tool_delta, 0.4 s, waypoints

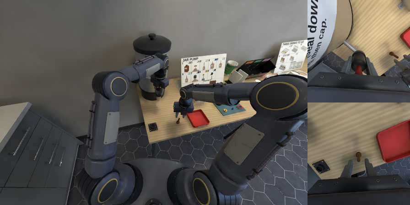R 176 584 373, 0 100 0, 100 0 -6, 35. L 36 498 515, -1 100 0, 78 0 -62, 36. Base. Camera 672, 0 77 64, 100 0 0

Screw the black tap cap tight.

R500500500500500500500 L502500501500501603464 B500500500
